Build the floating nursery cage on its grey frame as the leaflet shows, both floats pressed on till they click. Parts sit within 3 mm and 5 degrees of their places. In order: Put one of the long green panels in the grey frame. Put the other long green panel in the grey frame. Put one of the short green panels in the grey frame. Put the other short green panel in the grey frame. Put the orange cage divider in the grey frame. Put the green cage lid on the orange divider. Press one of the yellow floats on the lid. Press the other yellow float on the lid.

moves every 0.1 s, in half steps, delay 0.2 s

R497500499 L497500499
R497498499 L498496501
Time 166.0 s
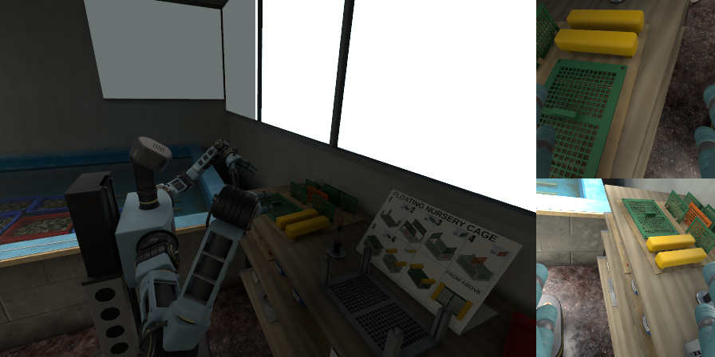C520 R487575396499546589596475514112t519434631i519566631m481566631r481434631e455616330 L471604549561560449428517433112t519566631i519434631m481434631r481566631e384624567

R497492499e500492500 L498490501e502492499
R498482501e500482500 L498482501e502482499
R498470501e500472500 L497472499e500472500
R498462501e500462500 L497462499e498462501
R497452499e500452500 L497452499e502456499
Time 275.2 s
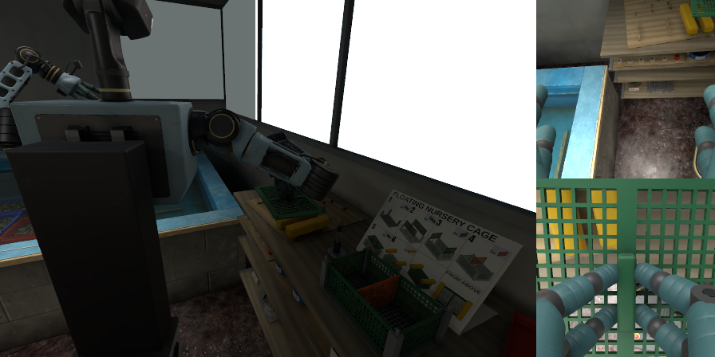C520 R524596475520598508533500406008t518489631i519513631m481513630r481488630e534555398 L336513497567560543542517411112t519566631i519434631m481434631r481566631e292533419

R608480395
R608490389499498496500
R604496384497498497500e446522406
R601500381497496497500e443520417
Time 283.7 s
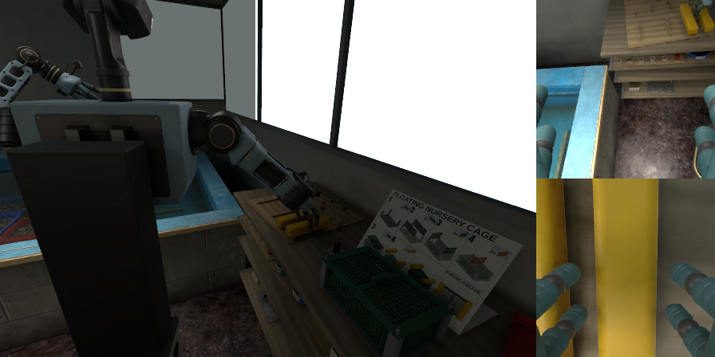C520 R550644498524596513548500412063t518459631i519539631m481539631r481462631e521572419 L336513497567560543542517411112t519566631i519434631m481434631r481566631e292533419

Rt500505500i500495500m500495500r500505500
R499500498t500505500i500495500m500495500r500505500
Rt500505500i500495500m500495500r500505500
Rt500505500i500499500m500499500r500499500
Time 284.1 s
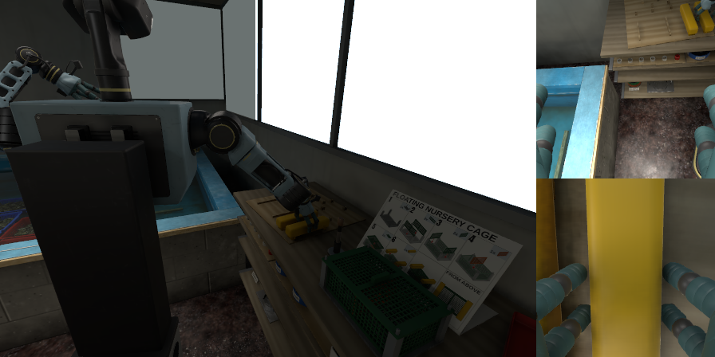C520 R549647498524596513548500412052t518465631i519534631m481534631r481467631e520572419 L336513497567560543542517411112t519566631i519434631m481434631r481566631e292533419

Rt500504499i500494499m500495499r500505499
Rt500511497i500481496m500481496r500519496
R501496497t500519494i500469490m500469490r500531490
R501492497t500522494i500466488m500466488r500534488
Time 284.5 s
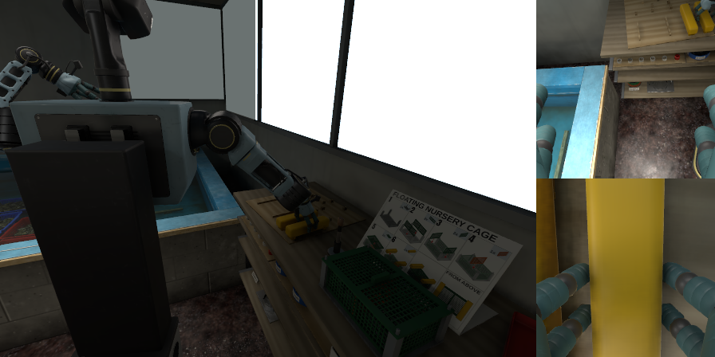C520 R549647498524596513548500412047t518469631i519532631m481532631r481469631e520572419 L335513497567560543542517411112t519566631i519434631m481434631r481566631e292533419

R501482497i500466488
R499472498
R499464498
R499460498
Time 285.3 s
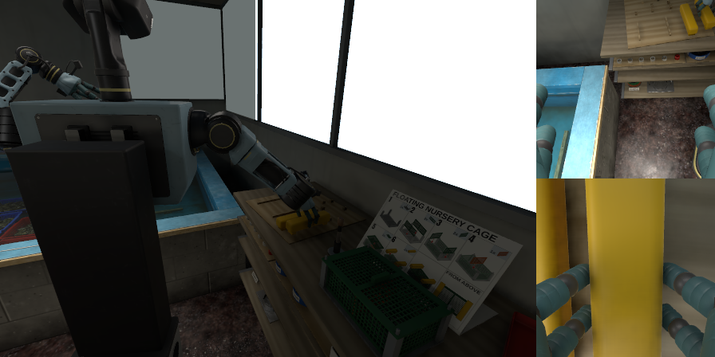C520 R550640498524596513548500412045t518470630i519532631m481532631r481470631e523570417 L336513497567560543542517411112t519566631i519434631m481434631r481566631e292533419

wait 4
R501496497
hold
hold
hold
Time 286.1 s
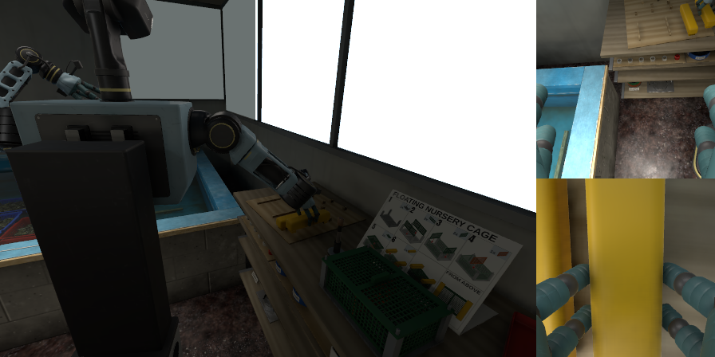C520 R550639498524596513548500412045t518470630i519532631m481532631r481470631e523570417 L336513497567560543542517411112t519566631i519434631m481434631r481566631e292533419

R500490494
R501478491
R503456484
R506434477e521480475
R507408469500502500500e529472464
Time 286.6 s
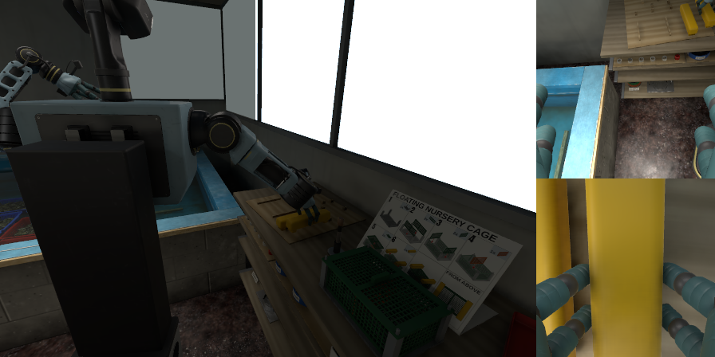C520 R550637498524596513548500412045t518470630i519532631m481532631r481470631e525568415 L336513497567560543542517411112t519566631i519434631m481434631r481566631e292533419

R511386461e533464458
R513372454e534458454
R515366447500502500500e528462454
R518370438e518472450
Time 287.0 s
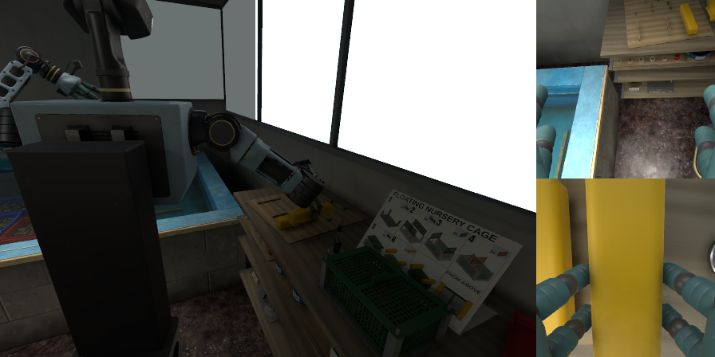C520 R551622493524596513547500412045t518470630i519532631m481532631r481470631e530563408 L336513497567560543542517411112t519566631i519434631m481434631r481566631e292533419

R521382425498504501500e506486446
R526404408498504501500
R532426394498506501500
R540452379498506501500
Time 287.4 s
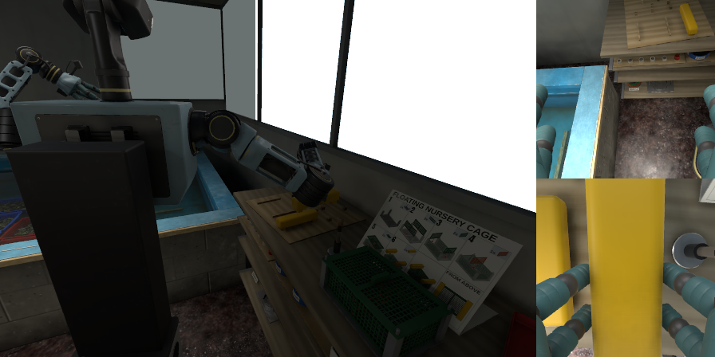C520 R554602483524596513546501411045t518470630i519532631m481532631r481470631e531560399 L336513497567560543542517411112t519566631i519434631m481434631r481566631e292533419

R543472367497506499500
R545492361497506499500
R544506357497508499500
R543524361e442520413
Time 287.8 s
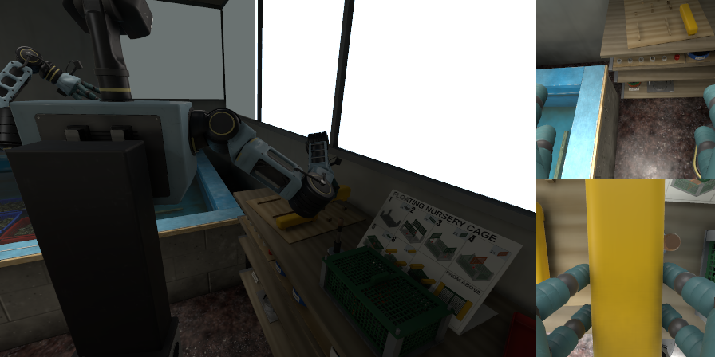C520 R560594464524596513544501410045t518470630i519532631m481532631r481470631e526563385 L336513497567560543542517411112t519566631i519434631m481434631r481566631e292533419

R538540367498508501500e438518421
R535560376e436516430
R530574388498506501500e439512439
R523578407497504499500e445510452
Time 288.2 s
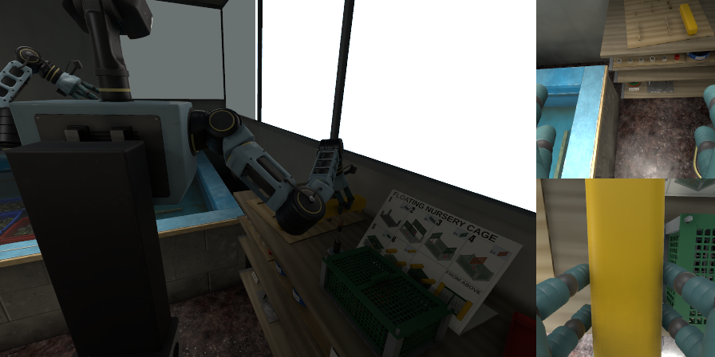C520 R567598443524596512541501409045t518470630i519532631m481532631r481470631e516567371 L336513497567560543542517411112t519566631i519434631m481434631r481566631e292533419

R517572428
R511556448
R506538467
R504520480500502500500
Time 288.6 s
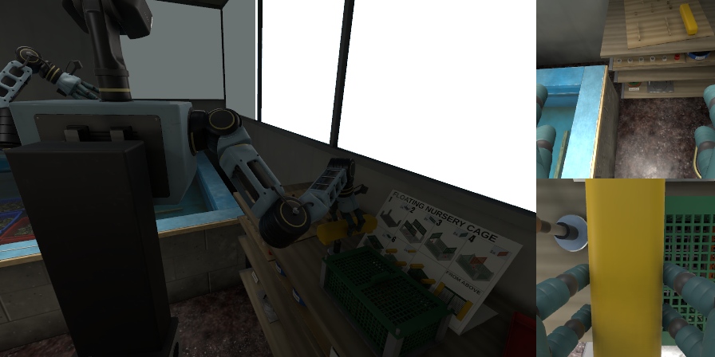C520 R571610428524596510539500408045t518470630i519532631m481532631r481470631e509568364 L336513497567560543542517411112t519566631i519434631m481434631r481566631e292533419

hold
R501502496
hold
hold
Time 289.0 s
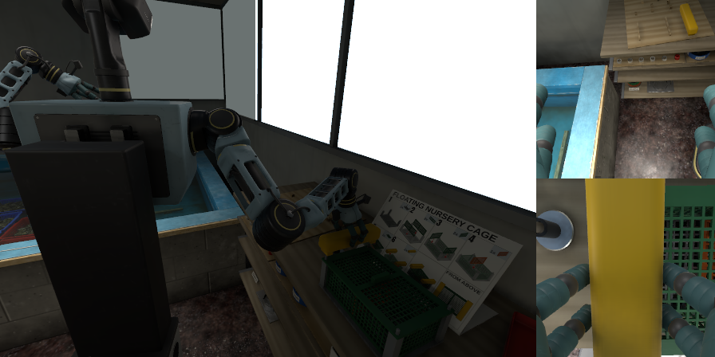C520 R572614425524596510538500408045t518470630i519532631m481532631r481470631e507568363 L336513497567560543542517411112t519566631i519434631m481434631r481566631e292533419

hold
R499502498
R499506498
R500512500
R500518500
R500522500
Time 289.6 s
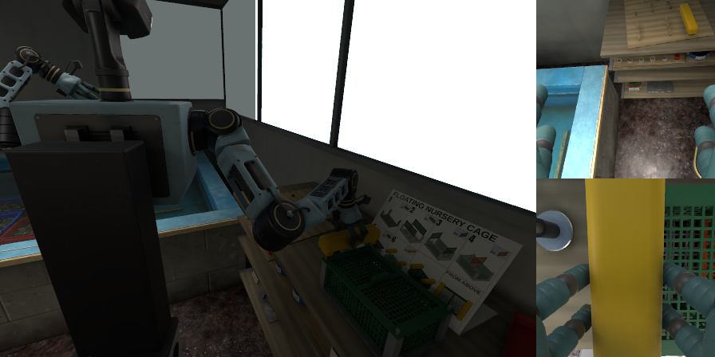C520 R572615425524596510538500407045t518470630i519532631m481532631r481470631e507568363 L336513497567560543542517411112t519566631i519434631m481434631r481566631e292533419

R499522498
R499522498
R499520498
R499518498
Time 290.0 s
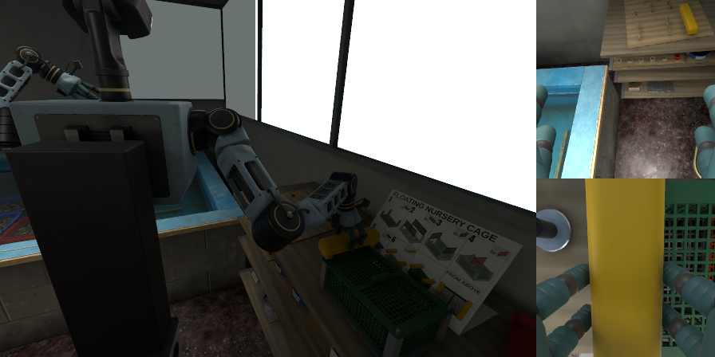C520 R572618425525596510538500407045t518470630i519532631m481532631r481470631e507569364 L336513497567560543542517411112t519566631i519434631m481434631r481566631e292533419

R499518498
R501516497
R501522497
R501526497
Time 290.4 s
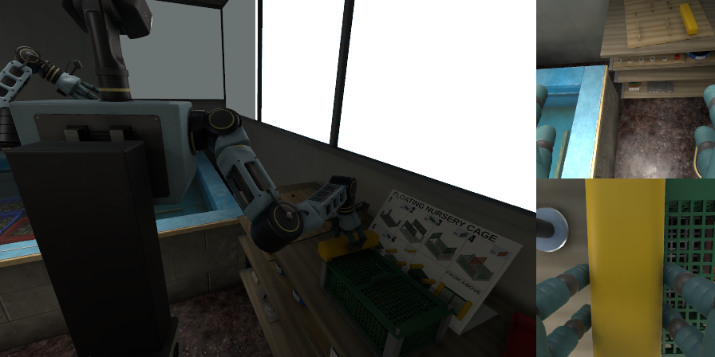C520 R572621425525596510538500408045t518470630i519531631m481532631r481470631e507569364 L335513497567560543542517411112t519566631i519434631m481434631r481566631e292533419

R501528497
hold
R502524499
R501516497
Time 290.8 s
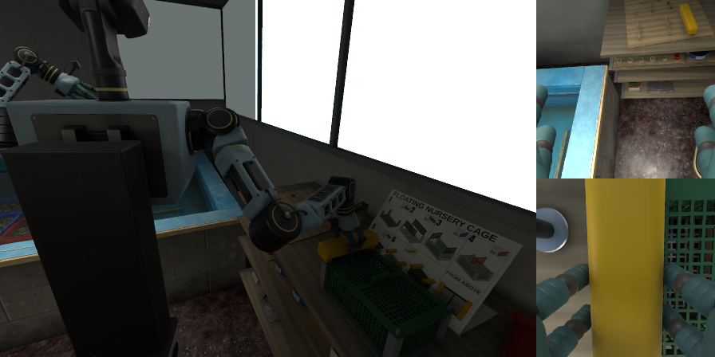C520 R572621425526596510538500408045t519470630i519531631m481531631r481470630e507570364 L334513497567560543542517411112t519566631i519434631m481434631r481566631e292533419

R501506497
R501498497
R501492497
R501488497
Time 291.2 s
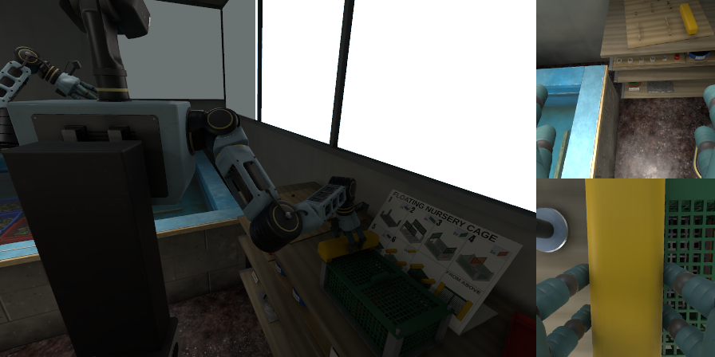C520 R572621425525596510538500408045t519470630i519531631m481531631r481470630e507569364 L335513497567560543542517411112t519566631i519434631m481434631r481566631e292533419

hold
R499488498
R497490499
hold
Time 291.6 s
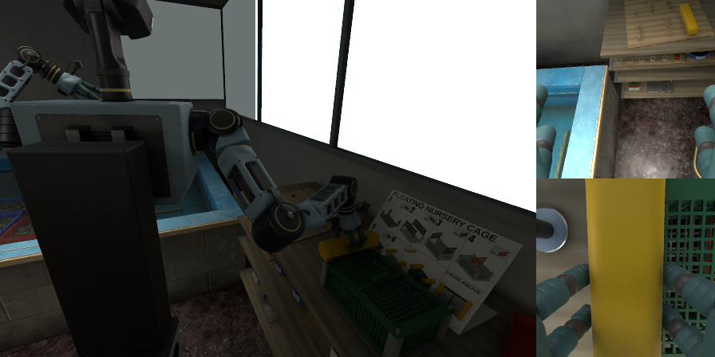C520 R572620425524596510538500407045t518470630i519531631m481531631r481470631e507569364 L336513497567560543542517411112t519566631i519434631m481434631r481566631e292533419

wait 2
R497496499
R497498499
R497502499e497506505
R497502499
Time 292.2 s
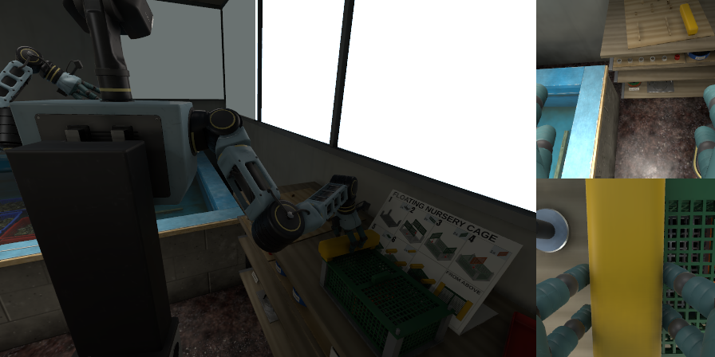C520 R572620425524596510538500407045t518470630i519531631m481531631r481470631e507569364 L336513497567560543542517411112t519566631i519434631m481434631r481566631e292533419

hold
R499498496
hold
hold
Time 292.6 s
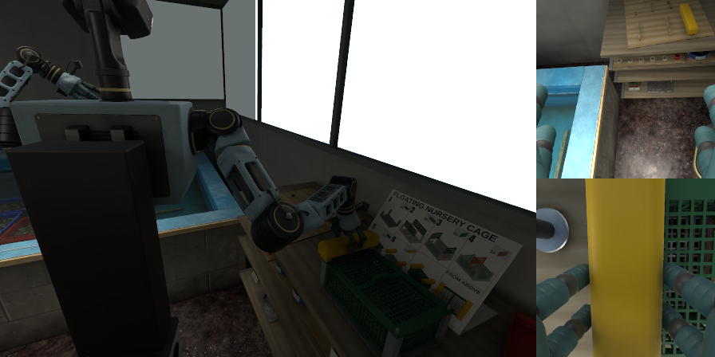C520 R572621426525596510538500407045t518470630i519531631m481531631r481470631e506570364 L336513498567560543542517411112t519566631i519434631m481434631r481566631e292533419

Rt500511498i500482496m500483496r500517496
R499494496t500501500i500501500m500501500r500501500
R499482496t500498500i500502500m500502500r500498500
R499468496t500496500i500504500m500504500r500496500
R499450498t500490500i500510500m500510500r500490500
R496438501t500483500i500514500m500514500r500483500
R490432516t500488500i500511500m500511500r500487500
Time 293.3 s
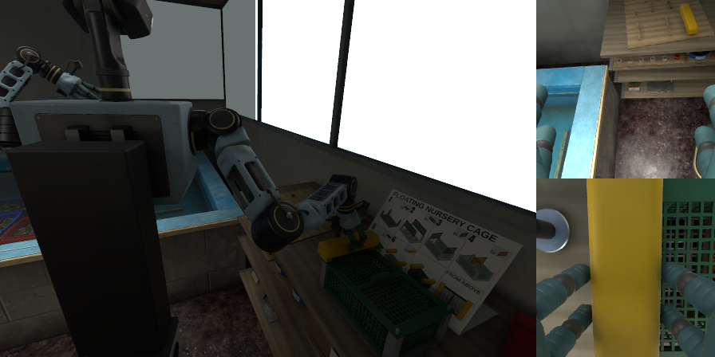C520 R572618425525596510538500407053t518466631i519535631m481535631r481466631e507569364 L336513497567560543542517411112t519566631i519434631m481434631r481566631e292533419

R483432533500498500500t500494500r500493500
R473444554
R463458576500496500500e532504536
R453478598t500501500e536510549
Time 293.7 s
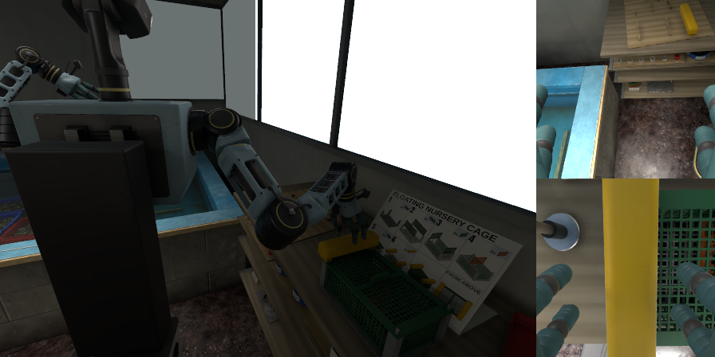C520 R570607429525596510538500408078t518452631i519546631m481546631r481453631e511567364 L336513497567560543542517411112t519566631i519434631m481434631r481566631e292533419

R445496613502496499500e538514562
R442512623502496499500e540512569
R442522625502494499500e538510576
R444532624e538508582
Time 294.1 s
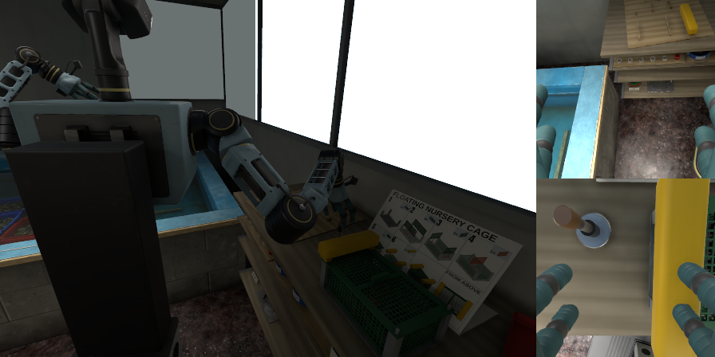C520 R563604445525596510540500408077t518453631i519547631m481547631r481453631e517568374 L335513497567560543542517411112t519566631i519434631m481434631r481566631e292533419

R446538623502494499500e534506588
R450544622e529506594
R452548624503494501500e524504597
R454552623e515504604
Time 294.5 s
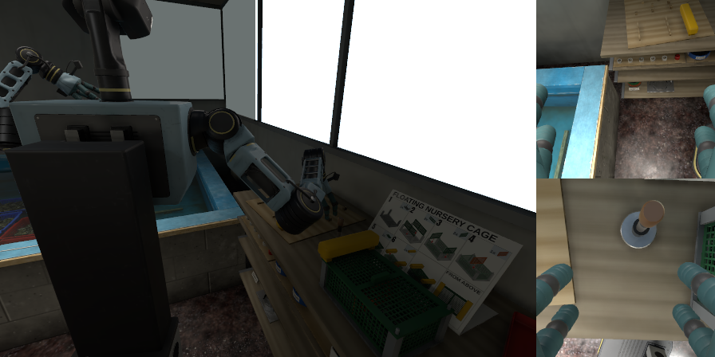C520 R554609465525596511543499409077t518453631i519547631m481547631r481453631e523569388 L336513497567560543542517411112t519566631i519434631m481434631r481566631e292533419

R459554624503494501500e506506607
R461558623e497506612
R463560624503494501500e494498615
R468560621e484498616
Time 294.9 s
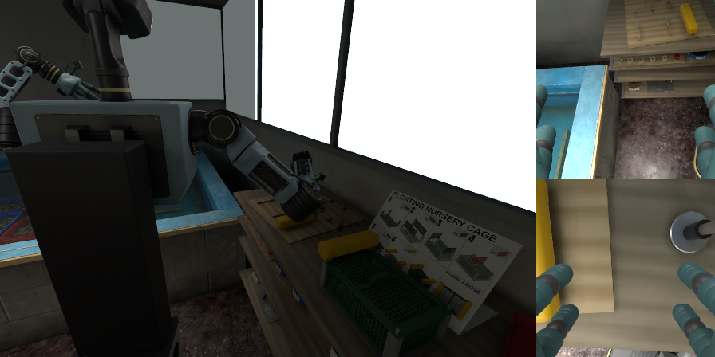C520 R546618486525596512545499411077t518453631i519547631m481547631r481453631e525570405 L336513497567560543542517411112t519566631i519434631m481434631r481566631e292533419

R473558615e477492614
R477552601502496499500e469492604
R480544586e470488591
R485530561e475490567
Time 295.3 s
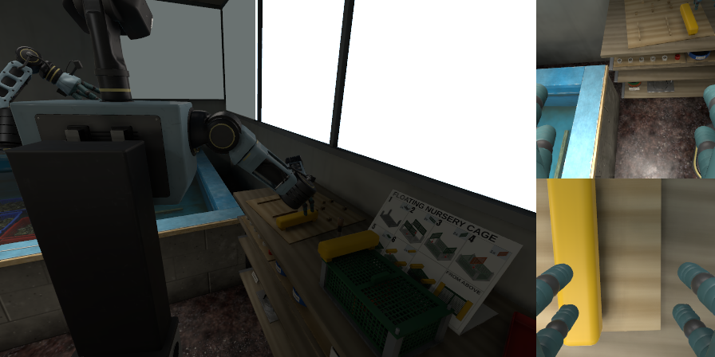C520 R541628505524596512546499411077t518453631i519547631m481547631r481453631e521569424 L336513497567560543542517411112t519566631i519434631m481434631r481566631e292533419

R492520540
R494510521
hold
hold
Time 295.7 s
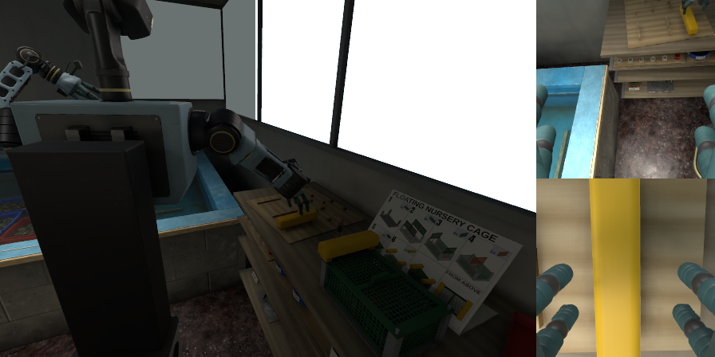C520 R539633515525596512547499412077t518453631i519547631m481547631r481453631e518568433 L335513498567560543542517411112t519566631i519434631m481434631r481566631e292533419

hold
R500518500t500506500i500495500m500494500r500505500
R501538502503498501500
R501556502t500505500i500495500r500505500e486502517
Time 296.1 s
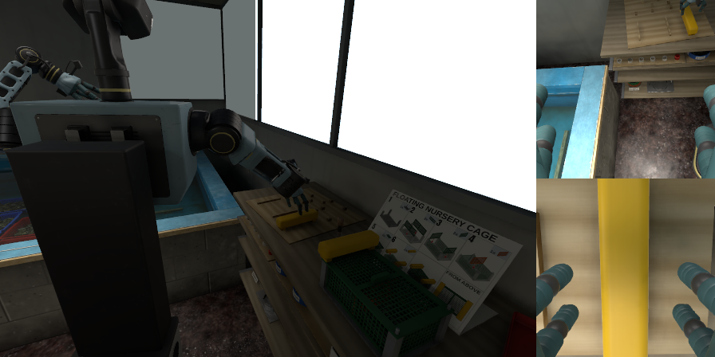C520 R539634516524596513548500412075t518454631i519546631m481546631r481453631e517568434 L335513497567560543542517411112t519566631i519434631m481434631r481566631e292533419

R500562500t500505500i500495500m500494500r500505500
R502560499t500505500i500495500m500495500r500505500
R501550497t500505500i500495500m500495500r500505500
R499532498t500505500i500495500m500495500r500505500
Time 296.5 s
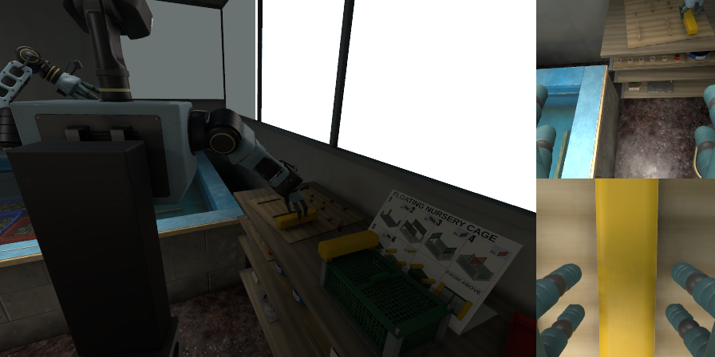C520 R539643517524596514548500412062t518462631i519540631m481539631r481459631e515569436 L335513497567560543542517411112t519566631i519434631m481434631r481566631e292533419

R499516498t500505500i500495500m500495500r500505500
R499504498t500505500i500495500m500495500r500505500
Rt500505500i500495500m500495500r500505500
Rt500502500i500495500m500495500r500505500
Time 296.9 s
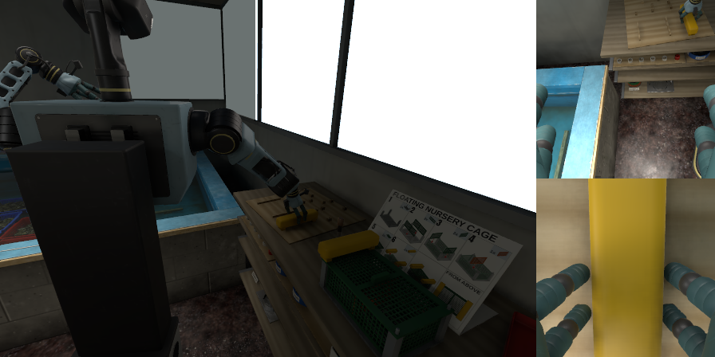C520 R539647517524596514548501412051t518467631i519535631m481534631r481465631e513569438 L335513497567560543542517411112t519566631i519434631m481434631r481566631e292533419

Rt500499500i500500499m500501500r500505500
Rt500504499i500495499m500495499r500505499
Rt500513497i500482496m500482496r500518496
R499496498t500521495i500469491m500469491r500529491
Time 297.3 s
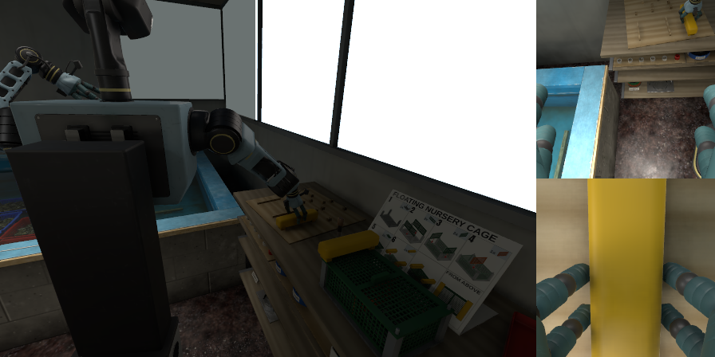C520 R539648517524596514548501412049t518469631i519533631m481533631r481468631e513569438 L335513497567560543542517411112t519566631i519434631m481434631r481566631e292533419

R499492498t500522493i500466488m500466488r500533488
R499482498t500522494r500532489
R501472496
R501462496t500521494
R501458496
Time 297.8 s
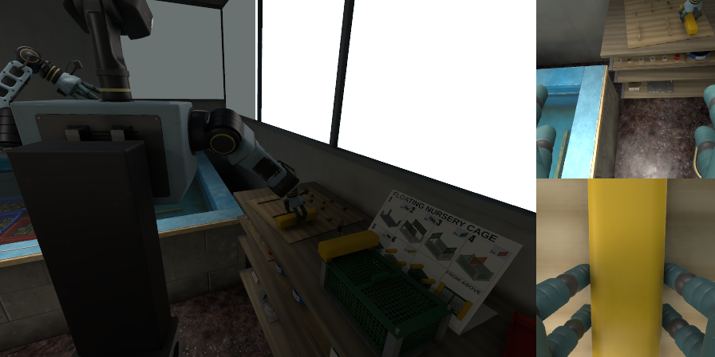C520 R539646517524596514548501412045t518470630i519532631m481531631r481470631e514569437 L336513497567560543542517411112t519566631i519434631m481434631r481566631e292533419

R499462498
R499470498
R499482498
R499490498
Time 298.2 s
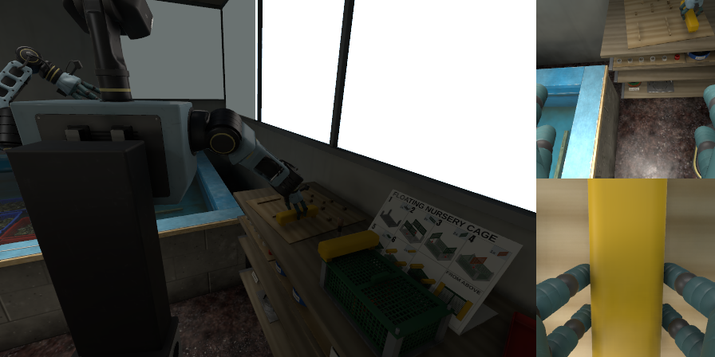C520 R539640517524596514548501413045t518470630i519532631m481531631r481470631e517568435 L336513497567560543542517411112t519566631i519434631m481434631r481566631e292533419

hold
hold
hold
R503488495
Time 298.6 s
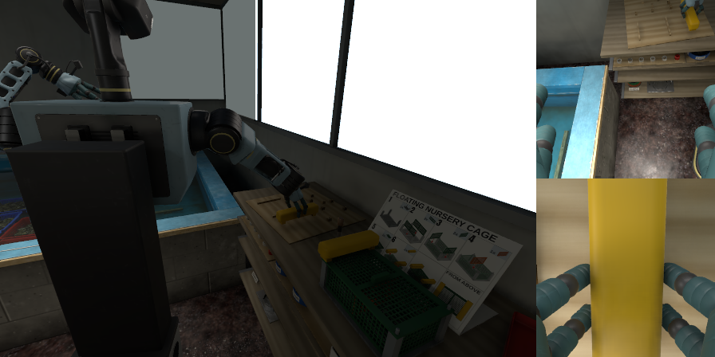C520 R539639517524596514548501412045t518470630i519532631m481531631r481470631e517567435 L336513497567560543542517411112t519566631i519434631m481434631r481566631e292533419

R506478492
R512456486
R518436478
R526410469
R532390463500502500500e550460459
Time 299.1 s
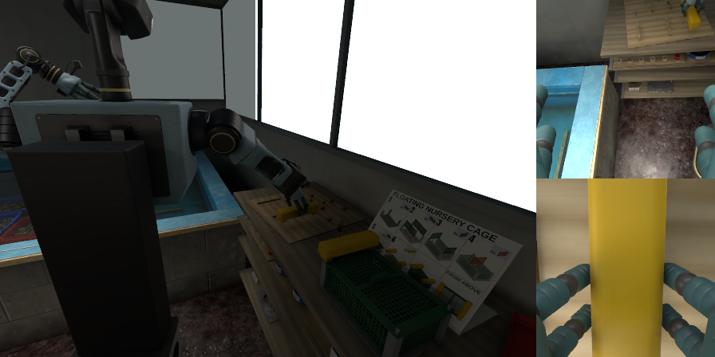C520 R540635516524596514548501413045t518470630i519532631m481531631r481470631e520566432 L335513498567560543542517411112t519566631i519434631m481434631r481566631e292533419

R537374457e553450456
R540368452e553442454
R544368447e552432452
R549372441498502501500e549426449
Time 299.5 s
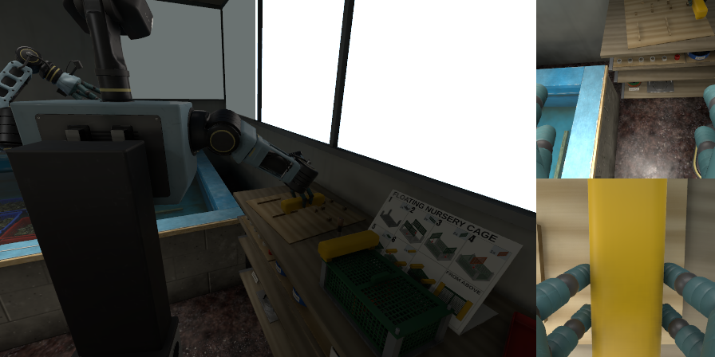C520 R546618510524596514548501412045t518470630i519532631m481531631r481470631e529558425 L336513497567560543542517411112t519566631i519434631m481434631r481566631e292533419

R556382432e543428443
R560396423e531452438
R565418413e512492431
R572440400500502500500
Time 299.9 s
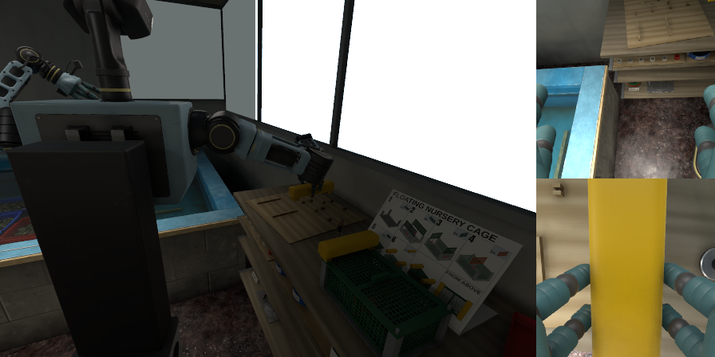C520 R554598501524596514547501412045t518470630i519532631m481531631r481470631e537547415 L336513497567560543542517411112t519566631i519434631m481434631r481566631e292533419

R578462388
R584478378497504499500
R583490370497506499500
R582496366
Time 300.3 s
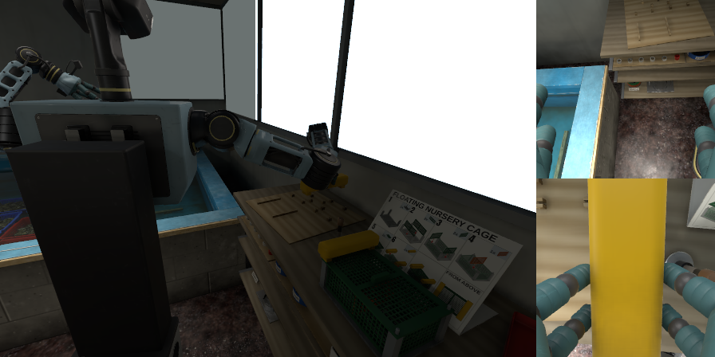C520 R565588486523596515547502412045t518470630i519532631m481531631r481470631e535553403 L336513497567560543542517411112t519566631i519434631m481434631r481566631e292533419

R577498363
R573500362497504499500
R568500362
R563500359497504499500
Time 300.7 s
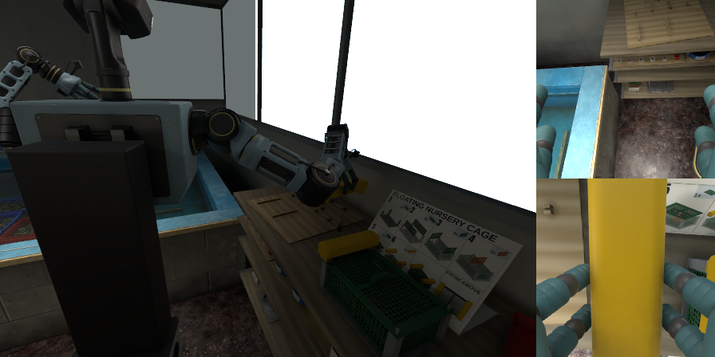C520 R578587465524596514545502411045t518470630i519532631m481531631r481470631e531558391 L336513497567560543542517411112t519566631i519434631m481434631r481566631e292533419

R558500356497504499500
R553500354497504499500e470512442
R549502353497504499500e468510445
R542504353497504499500e468508445
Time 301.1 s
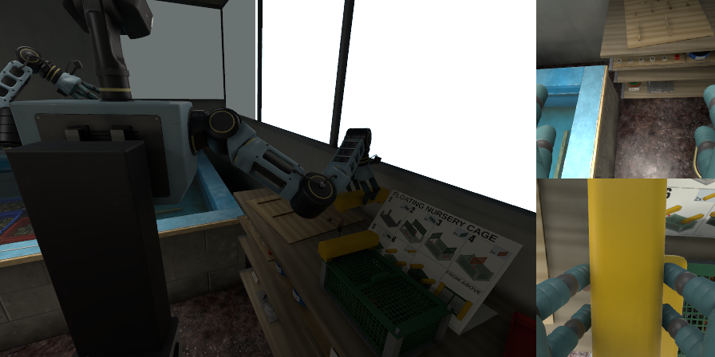C520 R589587443524596513544502410045t518470630i519532631m481531631r481470631e527560381 L336513497567560543542517411112t519566631i519434631m481434631r481566631e292533419

R537508350497504499500e466504446
R531514350497504499500e466502446
R527522351e463502449
R521532353e462502453
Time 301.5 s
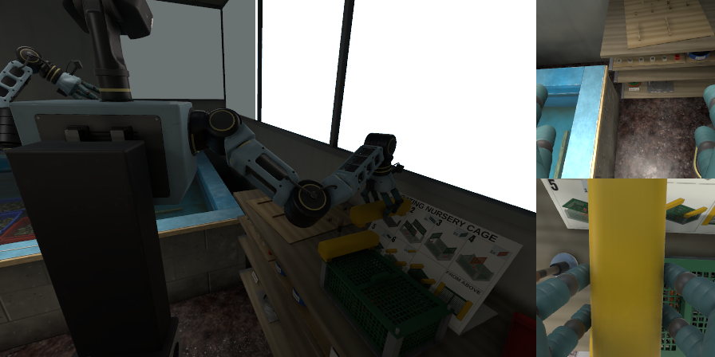C520 R596588421525596513542501409045t518470630i519532631m481531631r481470631e522561372 L336513497567560543542517411112t519566631i519434631m481434631r481566631e292533419

R516542355498504501500e461502456
R511550359e460504460
R505560362e462506464
R502566365499502498500e463508469
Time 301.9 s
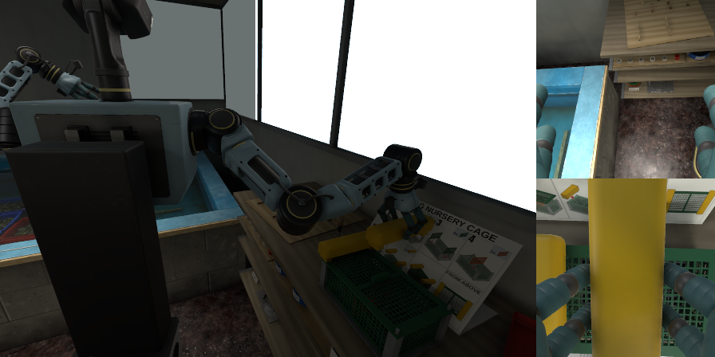C520 R599593397525596512541501409045t518470630i519532631m481531631r481470631e516562365 L336513497567560543542517411112t519566631i519434631m481434631r481566631e292533419

R498570371499502498500e467506475
R495570376e473504479
R493564391e481502485
R492556408498502501500e486502490
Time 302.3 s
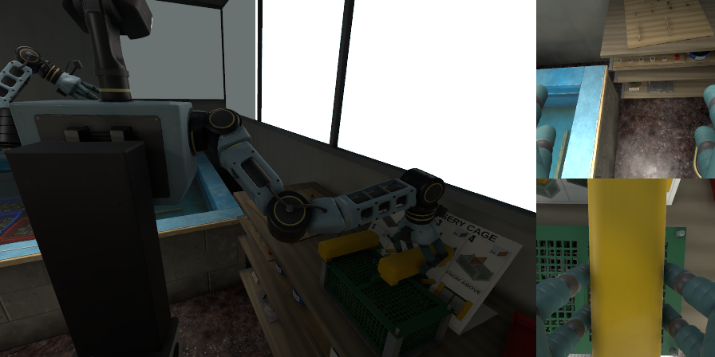C520 R600604376525596512540501408045t518470630i519532631m481531631r481470631e511563361 L336513497567560543542517411112t519566631i519434631m481434631r481566631e292533419

R492542433
R495528456
hold
R499506490
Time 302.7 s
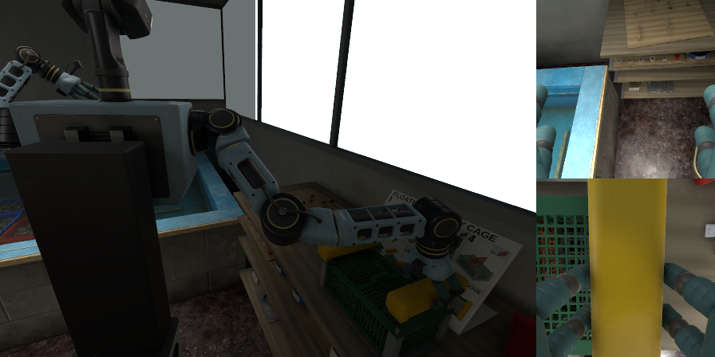C520 R599613361525596511540501408045t518470630i519532631m481531631r481470631e509563359 L336513497567560543542518411112t519566631i519434631m481434631r481566631e292533419

hold
hold
hold
hold
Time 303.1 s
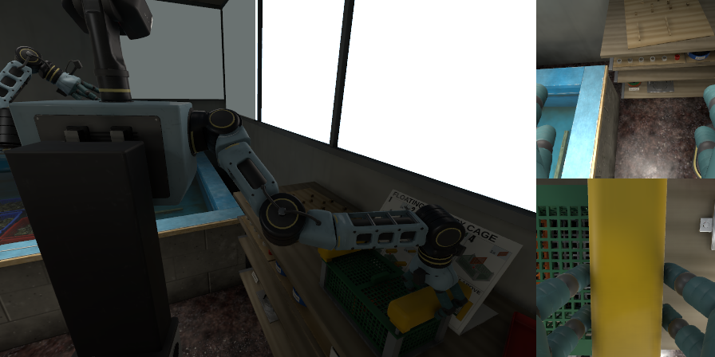C520 R599614360525596511539500408045t518470630i519532631m481531631r481470631e509563359 L336513497567560543542517411112t519566631i519434631m481434631r481566631e292533419

hold
R498498501
hold
hold
R498500501
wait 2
R500502500
R500506500
R503512501
R503516501
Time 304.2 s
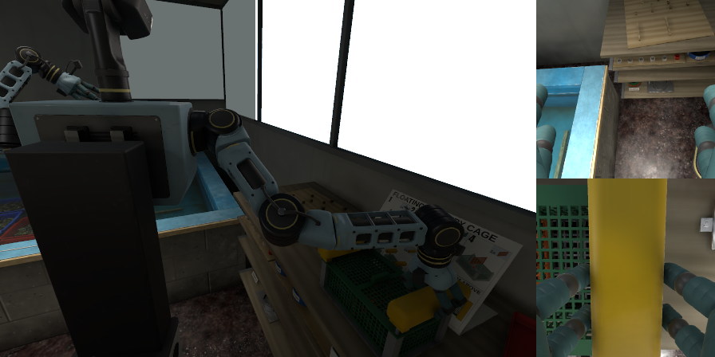C520 R599615360525596511539500408045t518470630i519532631m481531631r481470631e509563359 L336513497567560543542517411112t519566631i519434631m481434631r481566631e292533419

R503520501
R500522500
R500522500
R500520500
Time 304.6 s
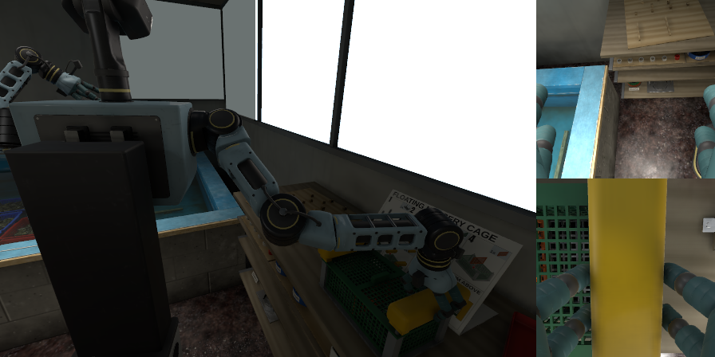C520 R599617360525596511539500408045t518470630i519532631m481531631r481470631e510563360 L336513497567560543542517411112t519566631i519434631m481434631r481566631e292533419

R500520500
R498518501
R498518501
R500522500
